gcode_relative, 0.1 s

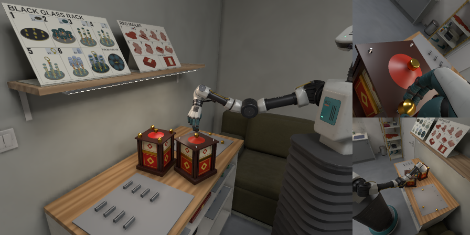R 596 -354 253, 0 0 -100, 39 92 0, 18, tips 15 30 124, 24 64 126, 6 63 125, -10 41 62, -21 40 56. Base. Camera 790 782 724, -5 -94 -33, -100 6 0

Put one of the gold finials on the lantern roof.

G91 G1 X0.1 Y0.1 Z-1.8 A0.0 B0.0 C0.0 S3.4
M100 (index) -0.2 -0.9 -0.2
M100 (ring) 0.0 -0.3 -1.6
